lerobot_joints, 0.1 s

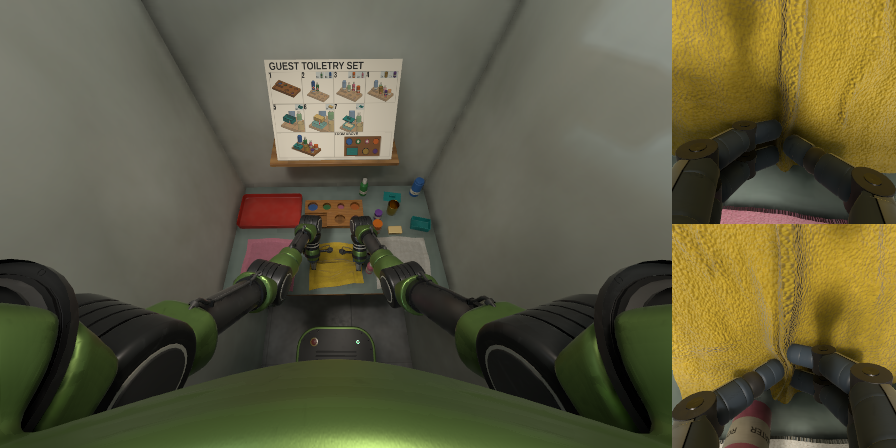R joints -15 22 42 10 -103 13, 460 -97 818, 0 0 -100, 100 2 0, 2, tips 0 -8 141, 12 10 144, -12 11 144. L joints -15 23 40 10 -102 15, 465 99 818, 0 0 -100, -100 -2 0, 1, tips 0 8 141, 12 -10 144, -12 -9 144. Torso joints 819. Base. Head 0 60. Camera 101 0 1808, 49 0 -87, 0 -100 0
{"right_j1.pos": -15.5, "right_j2.pos": 22.1, "right_j3.pos": 41.5, "right_j4.pos": 9.6, "right_j5.pos": -102.5, "right_j6.pos": 13.1, "right_grip.pos": 1, "right_thumb_x.pos": 0.0, "right_thumb_y.pos": -8.1, "right_thumb_z.pos": 141.4, "right_index_x.pos": 11.5, "right_index_y.pos": 10.3, "right_index_z.pos": 144.1, "right_middle_x.pos": -11.5, "right_middle_y.pos": 10.6, "right_middle_z.pos": 144.3, "left_j1.pos": -15.0, "left_j2.pos": 22.9, "left_j3.pos": 40.3, "left_j4.pos": 10.3, "left_j5.pos": -101.7, "left_j6.pos": 14.7, "left_grip.pos": 1, "left_thumb_x.pos": 0.0, "left_thumb_y.pos": 7.9, "left_thumb_z.pos": 141.4, "left_index_x.pos": 11.5, "left_index_y.pos": -10.4, "left_index_z.pos": 144.4, "left_middle_x.pos": -11.5, "left_middle_y.pos": -9.4, "left_middle_z.pos": 144.2, "t1.pos": 819.3, "forward.pos": 0.0, "left.pos": 0.0, "turn_left.pos": 0.0, "pan.pos": 0.1, "tilt.pos": 60.2}

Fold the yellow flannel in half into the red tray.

{"right_j1.pos": -15.4, "right_j2.pos": 22.1, "right_j3.pos": 41.3, "right_j4.pos": 9.6, "right_j5.pos": -102.5, "right_j6.pos": 13.1, "right_grip.pos": 0, "right_thumb_x.pos": 0.0, "right_thumb_y.pos": 11.0, "right_thumb_z.pos": 130.6, "right_index_x.pos": 11.5, "right_index_y.pos": -6.7, "right_index_z.pos": 136.4, "right_middle_x.pos": -11.5, "right_middle_y.pos": -7.4, "right_middle_z.pos": 136.5, "left_j1.pos": -15.0, "left_j2.pos": 22.7, "left_j3.pos": 40.6, "left_j4.pos": 10.4, "left_j5.pos": -101.9, "left_j6.pos": 14.7, "left_grip.pos": 0, "left_thumb_x.pos": 0.0, "left_thumb_y.pos": -11.1, "left_thumb_z.pos": 130.5, "left_index_x.pos": 11.5, "left_index_y.pos": 7.6, "left_index_z.pos": 136.4, "left_middle_x.pos": -11.5, "left_middle_y.pos": 7.6, "left_middle_z.pos": 136.3, "t1.pos": 819.3, "forward.pos": 0.0, "left.pos": 0.1, "turn_left.pos": 0.0, "pan.pos": 0.2, "tilt.pos": 60.2}
